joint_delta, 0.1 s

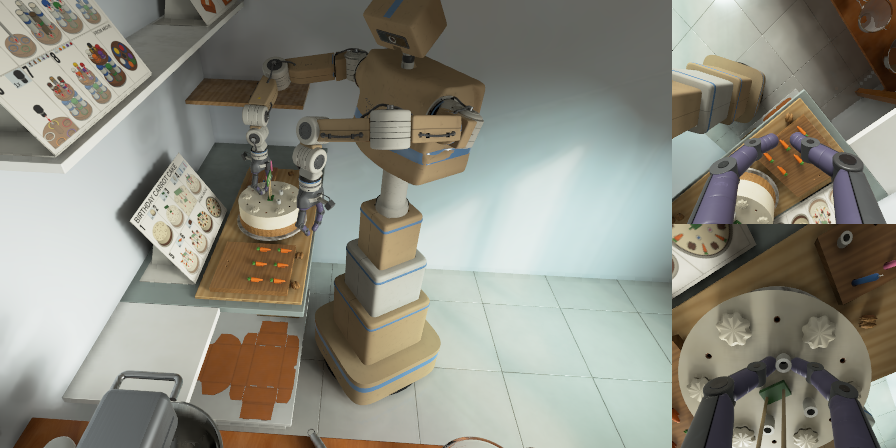R joints 86 30 -113 81 -65 0 -67, 422 -279 975, 0 0 -100, -88 -48 0, 13, tips 0 -15 146, 0 14 147. L joints 108 16 -114 85 -72 18 0, 435 183 1121, 0 0 -100, 94 35 0, 12, tips 0 15 146, 0 -14 147. Torso joints 685. Base. Camera 835 1043 1893, -38 -68 -62, -88 47 3

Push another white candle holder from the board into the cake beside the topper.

R498499500497502500499501t500500500i500501501 L500500500500500500500499i500500500 B500500500
